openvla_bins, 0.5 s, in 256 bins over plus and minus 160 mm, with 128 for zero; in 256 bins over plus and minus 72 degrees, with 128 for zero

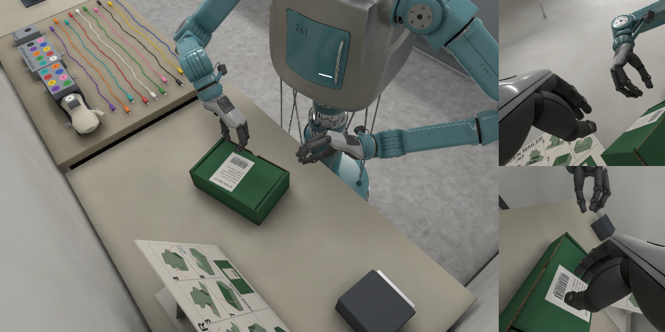R -42 -67 984, 0 69 73, 72 50 -47, 30, tips 15 25 125, 21 69 126, 4 69 125. L 138 -22 918, -83 46 33, 52 41 74, 13, tips 15 -33 125, 21 -61 126, 4 -61 125. Base. Camera 1700, -8 -58 -81

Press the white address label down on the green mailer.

76 71 138 130 134 143 80 128 128 128 128 128 128 128 128 128 128 128 128 128 128 128 35 128 128 128 128 128 128 128 128 128 128 128 128
